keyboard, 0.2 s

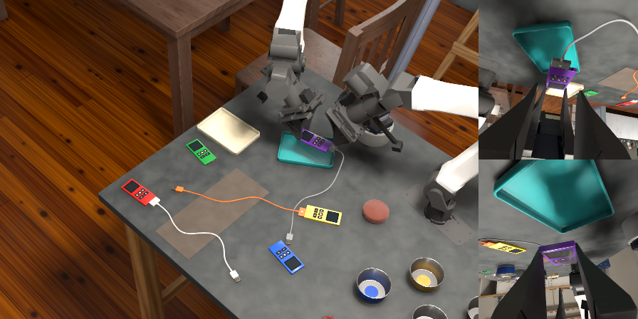R 187 1305 1235, 52 77 -36, 56 1 83, 39. L 284 1263 1177, -51 79 33, -56 -1 -83, 47. Camera 1392, 1 75 66, 100 -2 0

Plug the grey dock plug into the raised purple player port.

R> x10 L> d2 r3 s2
